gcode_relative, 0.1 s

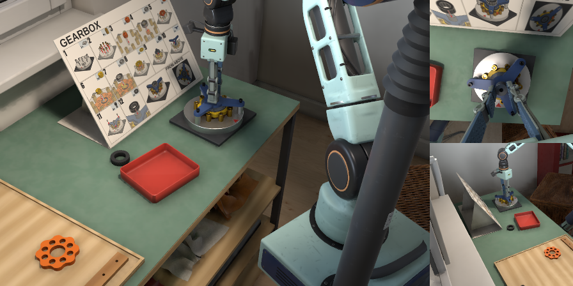R 581 -111 94, 0 0 -100, 61 -79 0, 27. Base. Camera -346 660 903, 59 -50 -63, -62 -78 4

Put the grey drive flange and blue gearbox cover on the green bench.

G91 G1 X0.0 Y0.0 Z2.3 A0.0 B0.0 C0.0 S0.0
